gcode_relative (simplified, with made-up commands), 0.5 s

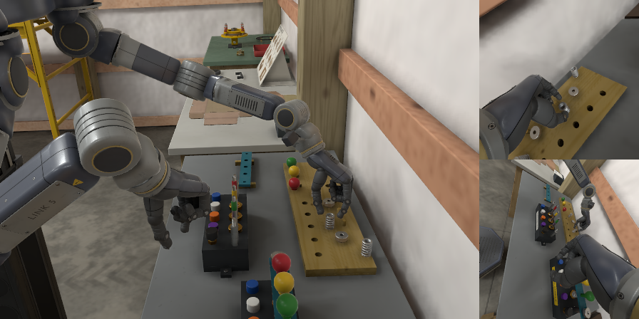R 363 -294 212, 0 0 -100, 47 88 0, 17, tips 15 24 124, 15 69 125, 7 43 74, -10 40 66, -21 39 59. L 662 -14 65, -9 -22 -97, -92 38 0, 17, tips 16 -24 124, 15 -68 126, 7 -44 74, -10 -40 66, -22 -39 60. Base. Camera 482 -848 598, -2 90 -43, 100 1 -4

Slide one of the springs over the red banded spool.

T1 G91 G1 X0.0 Y0.0 Z0.0 A0.0 B0.0 C0.0 S17.0
T2 G91 G1 X0.6 Y0.2 Z-7.9 A0.0 B0.0 C0.0 S0.0
T2 M100 (thumb) -0.6 -4.8 0.0
T2 M100 (index) 1.0 8.9 0.2
